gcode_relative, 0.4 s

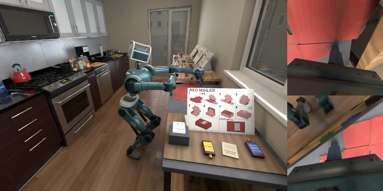R 349 118 12, -2 3 -100, 29 96 2, 0. L 674 465 16, 36 32 -88, 27 86 42, 0. Base. Camera 525 -1271 648, -31 85 -42, 95 32 -6

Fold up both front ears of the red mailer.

T1 G91 G1 X15.4 Y-18.1 Z1.5 A-0.1 B0.1 C1.5 S0.0
T2 G91 G1 X-18.7 Y-14.3 Z3.1 A-1.5 B1.6 C1.8 S0.0
